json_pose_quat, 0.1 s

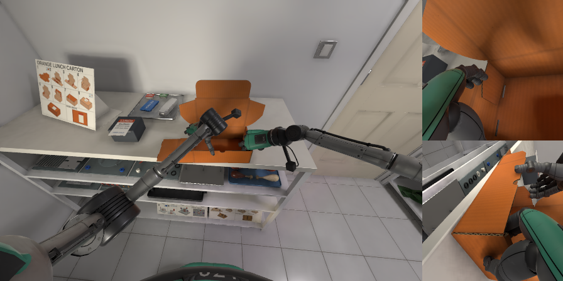R 545 -128 945, 56 4 -83, -7 100 0, 5, tips 13 37 123, 23 57 125, 6 57 125, -10 43 56, -22 41 51. L 537 64 974, 6 -2 -100, -80 -59 -4, 96, tips 16 24 116, 20 -117 117, 3 -118 118, -13 -119 115, -28 -116 94. Base. Head 3 43. Camera 91 5 1426, 71 4 -70, 6 -100 0
{"right": {"position": [0.545, -0.128, 0.945], "rotation": [0.292, -0.034, 0.956, 0.012], "gripper": 0.005, "thumb": [0.013, 0.037, 0.123], "index": [0.023, 0.057, 0.125], "middle": [0.006, 0.057, 0.125], "ring": [-0.010, 0.043, 0.056], "little": [-0.022, 0.041, 0.051]}, "left": {"position": [0.537, 0.064, 0.974], "rotation": [0.007, -0.892, 0.451, -0.031], "gripper": 0.096, "thumb": [0.016, 0.024, 0.116], "index": [0.020, -0.117, 0.117], "middle": [0.003, -0.118, 0.118], "ring": [-0.013, -0.119, 0.115], "little": [-0.028, -0.116, 0.094]}, "base": [0.000, 0.000, 0.000], "head": [0.058, 0.752]}

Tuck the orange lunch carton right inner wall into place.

{"right": {"position": [0.547, -0.130, 0.946], "rotation": [0.248, -0.025, 0.969, 0.005], "gripper": 0.000, "thumb": [0.016, 0.046, 0.121], "index": [0.023, 0.054, 0.124], "middle": [0.005, 0.052, 0.123], "little": [-0.021, 0.041, 0.051]}, "left": {"position": [0.538, 0.065, 0.968], "rotation": [-0.005, -0.893, 0.449, -0.021], "thumb": [0.018, 0.023, 0.116], "index": [0.022, -0.112, 0.120], "middle": [0.004, -0.119, 0.118], "little": [-0.028, -0.115, 0.093]}}
